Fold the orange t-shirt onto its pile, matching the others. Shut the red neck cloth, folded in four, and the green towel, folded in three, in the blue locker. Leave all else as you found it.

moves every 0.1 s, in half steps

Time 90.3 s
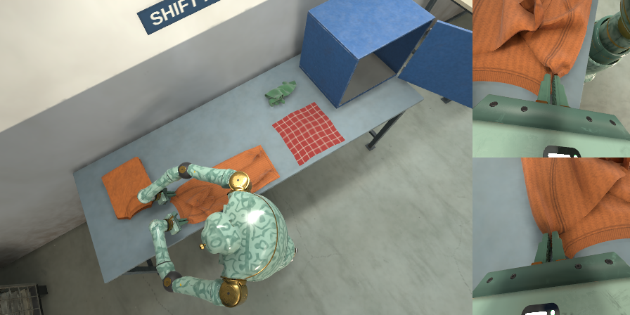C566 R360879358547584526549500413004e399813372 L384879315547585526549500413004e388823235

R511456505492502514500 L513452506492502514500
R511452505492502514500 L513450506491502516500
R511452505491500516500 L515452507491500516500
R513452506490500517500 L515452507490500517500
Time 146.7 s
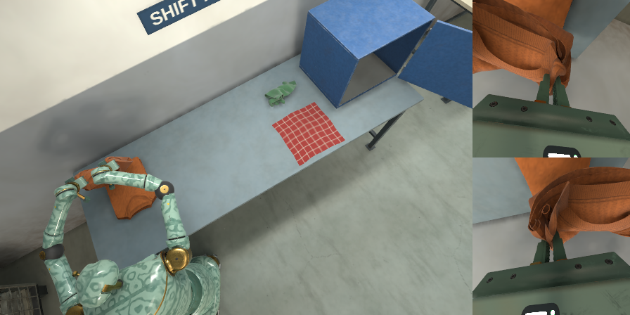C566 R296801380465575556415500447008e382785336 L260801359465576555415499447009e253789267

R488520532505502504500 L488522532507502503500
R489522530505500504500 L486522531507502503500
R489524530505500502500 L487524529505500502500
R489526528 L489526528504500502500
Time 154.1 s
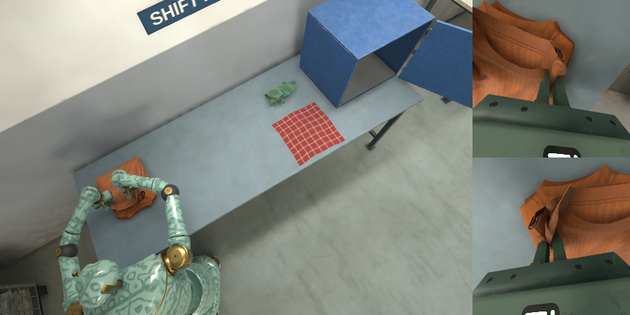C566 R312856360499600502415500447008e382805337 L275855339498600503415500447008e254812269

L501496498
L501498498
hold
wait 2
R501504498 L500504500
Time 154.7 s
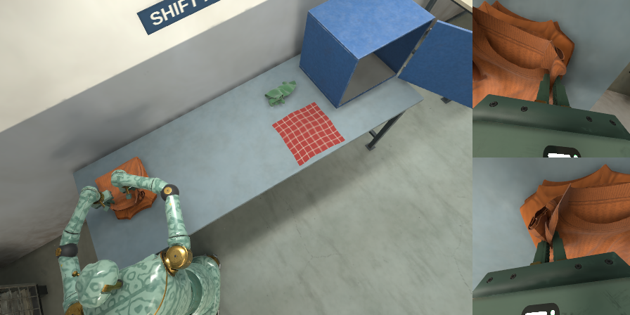C566 R312856360499600502415501447008e382805337 L275855339498600503415500447008e254812269

R500510500502500501500 L500510500502500501500
R499518502503500503500 L499520502504502502500
R499522502503500503500 L497526503503502503500
R499526502505500504500 L499528502503500503500
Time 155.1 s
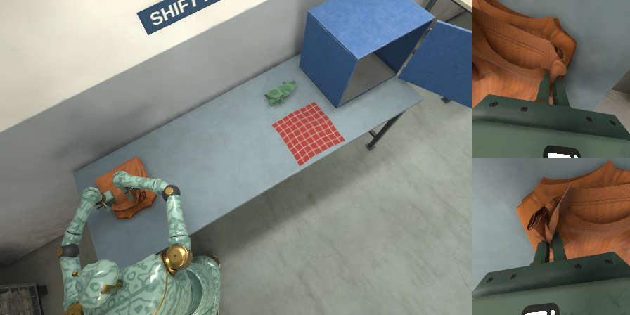C566 R311860360498600504415500447008e382808338 L275859339497600504415500447008e254814268

R501528503505500502500 L499528502505500502500
R502530501506500505500 L499530502507500503500
R500528500508500506500 L498530499508500506500
R500528500512500508500 L500528500512500508500
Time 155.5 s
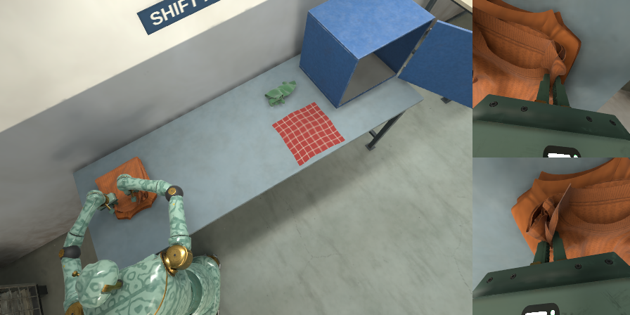C566 R311867361494599510415500447008e385812338 L275866340494599510415500447008e253819267

R501524498514500508500 L501526498514500508500
R502520496510500507500 L502520496510500507500
R502514496506500505500 L502514496506500505500
L501508498504500502500
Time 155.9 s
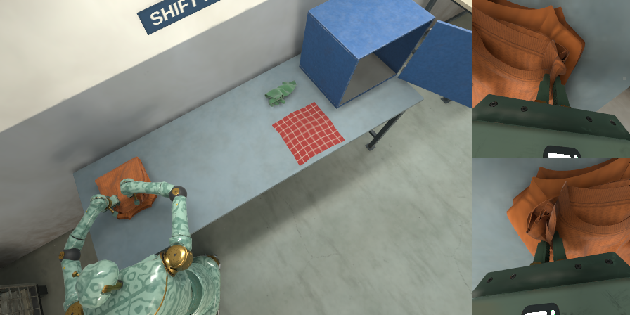C566 R311870361489598516415500447008e389815338 L275869339489598517415500447008e251823264

hold
R498504499500502500500
hold
hold
R500500500500500500500 L500500500500500500500
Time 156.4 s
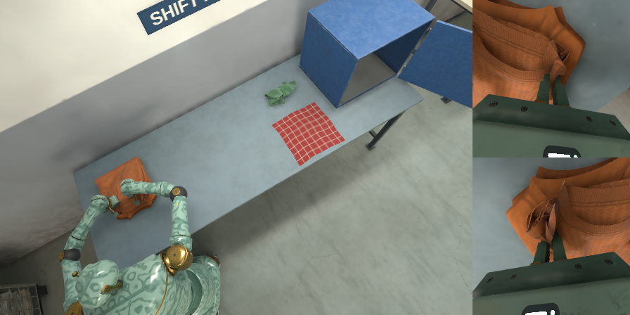C566 R311870361489598517415499447008e389816338 L275870339489598518415500447008e251823264

hold
hold
hold
R500500500500500500500 L500500500500500500500
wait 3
R500502500500500500506
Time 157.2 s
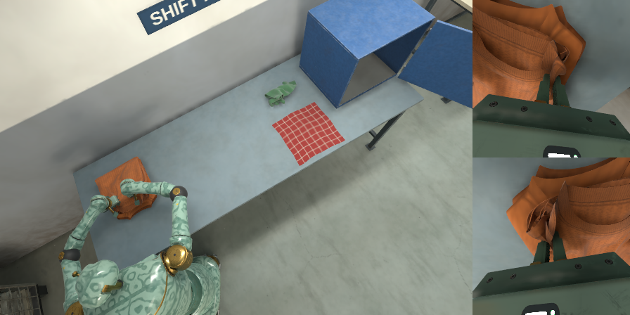C566 R311870361488598518415499447008e389815338 L275869339489598518415500447008e250823264

R501504498498500499500 L500502500498500499500
R501506498497500497510 L498506499498500499505
R503506499499500497507 L497506497498500499500
R505502502498500499511 L497504497498500499517
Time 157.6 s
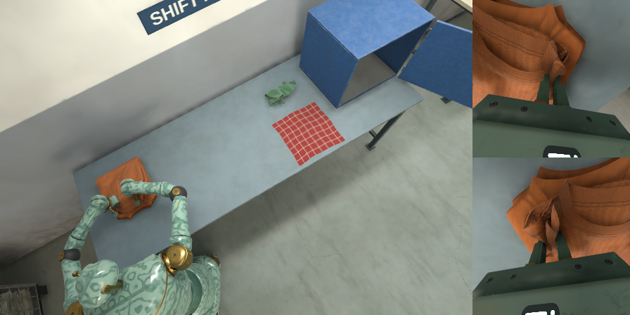C566 R312870361489598517415500447017e389816338 L275870339489598518415500447008e250823264

R509500504 L495502496
R510502507500500500517 L494502495498500499528
R510500507 L490502493
R513498506500500500513 L492500494498500499511
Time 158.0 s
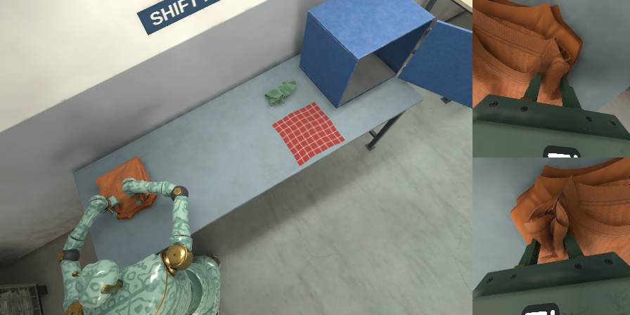C566 R314871362489598517415500447044e391816338 L273870338490598517415500447037e249823263

R515498507 L492500494
R512500508501500498511 L490500493500500500508
R514500508 L488498492
R516498509 L486498492
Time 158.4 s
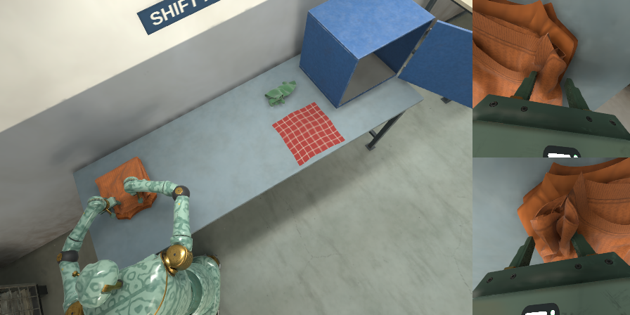C566 R316871364490598517415500447068e393816338 L271870337490598517415500447056e248823262

R517498510 L486498492
R519498511 L485498489500500500503
R521498512 L482496487
R525496513 L480496486
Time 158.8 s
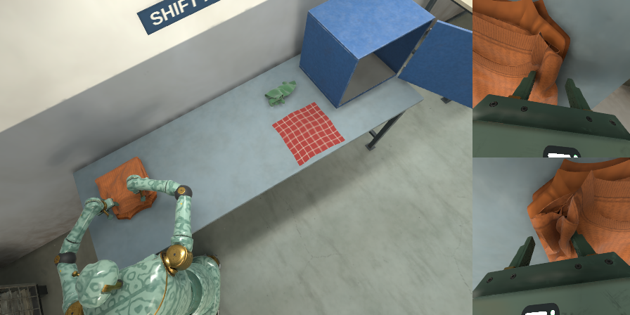C566 R320870366490598517415500447069e396816339 L268870335490598517415500447059e245823259

R525494513 L477494487
R526492516500500500497 L478494486
R524488515 L478488486501500503500
R526482512502500501497 L479482484
